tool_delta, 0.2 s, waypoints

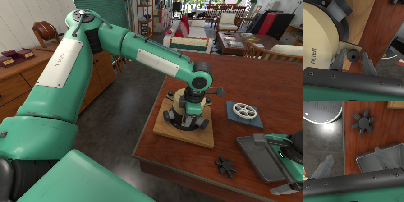R 358 415 135, 0 100 1, 8 -1 100, 100. L 149 395 325, 0 100 0, -16 0 -99, 38. Base. Camera 557, 0 67 75, 100 0 0

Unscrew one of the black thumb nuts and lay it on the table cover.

R500500500 L500500501500500602500 B500500500
